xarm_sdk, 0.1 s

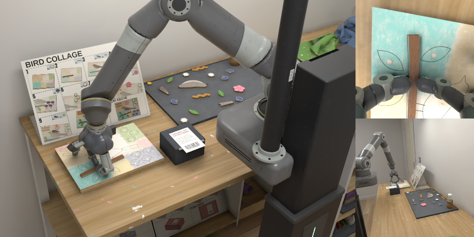R 396 445 30, 10 1 -100, 99 3 10, 6, tips 0 -17 158, 30 100 173, 0 12 160, -30 104 172. Base. Camera -720 960 1136, 64 -48 -60, -58 -81 3
arm.set_servo_cartesian([395.8, 445.4, 29.8, 174.5, -0.1, 91.9])
arm.set_gripper_position(32)
arm.move_thumb(0.0, -17.1, 157.6)
arm.move_index(30.3, 99.7, 173.5)
arm.move_middle(0.0, 11.9, 160.3)
arm.move_ring(-30.3, 103.9, 172.5)
base.move(0.0, 0.0, 0.0)

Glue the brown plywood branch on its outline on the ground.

arm.set_servo_cartesian([396.2, 444.7, 27.7, 174.5, -0.1, 91.9])
arm.set_gripper_position(52)
arm.move_thumb(0.0, -20.1, 157.6)
arm.move_index(30.3, 99.8, 173.4)
arm.move_middle(0.0, 13.9, 160.3)
arm.move_ring(-30.3, 103.8, 172.5)
base.move(0.2, 0.0, 0.0)
